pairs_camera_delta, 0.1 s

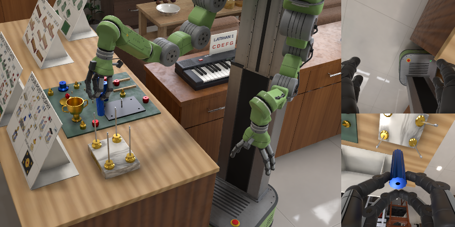R -275 -67 1575, -26 89 37, 69 44 -57, 21, tips 18 -18 146, 18 18 146, -18 6 145, -18 -5 146. L 303 175 1589, -4 82 58, -78 -39 49, 126, tips 18 74 147, 18 -74 147, -18 -74 147, -18 74 147. Base. Camera 1956, 4 -82 -58

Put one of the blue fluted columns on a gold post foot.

R: position x=+22 y=+28 z=-38 rotation rx=-1.0 ry=-5.5 rz=-2.3 grip=-15 thumb thumb_x=+0 thumb_y=+14 thumb_z=-6 index index_x=+0 index_y=-21 index_z=-8 middle middle_x=+0 middle_y=-18 middle_z=-9 ring ring_x=+0 ring_y=+18 ring_z=-10 | L: position x=+0 y=+0 z=+0 rotation rx=+0.0 ry=+0.0 rz=+0.1 | base forward=+0 left=+0 turn_left=+0.0
